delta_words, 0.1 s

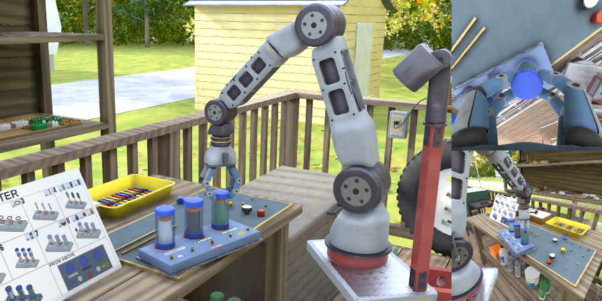R -10 520 1558, 0 100 0, 95 0 33, 36, tips 19 -26 146, 18 26 146, -18 27 146, -18 -26 146. Base. Camera 670, 0 24 97, 100 -1 0

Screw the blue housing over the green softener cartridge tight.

R cw 3 close 15t499523491i500466485m500465485r500534486 B500500500
